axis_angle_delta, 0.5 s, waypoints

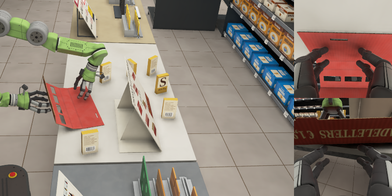R 369 20 824, 97 3 -24, 3 -100 0, 71, tips 19 -44 146, 18 43 146, -18 44 146, -18 -44 147. L 547 70 826, -38 -1 -92, 3 -100 0, 72, tips 19 44 147, 18 -44 147, -18 -44 147, -18 44 146. Base. Camera 250 -1498 1864, 34 76 -55, 93 -34 9

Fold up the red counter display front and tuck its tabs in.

right position: 4.3 0.1 4.0; rotation: 0.00 -1.00 0.00 3.6; gripper: 7.2; thumb: 0.0 0.0 0.0; index: 0.0 0.1 0.0; middle: 0.0 0.0 0.0; ring: 0.0 0.0 0.0
left position: -0.3 0.0 -1.5; rotation: -0.06 -1.00 0.01 1.0; gripper: 7.2; thumb: 0.0 0.0 -0.1; index: 0.0 0.0 0.0; middle: 0.0 0.0 0.0; ring: 0.0 0.0 0.0
base: 0.0 0.0 0.0
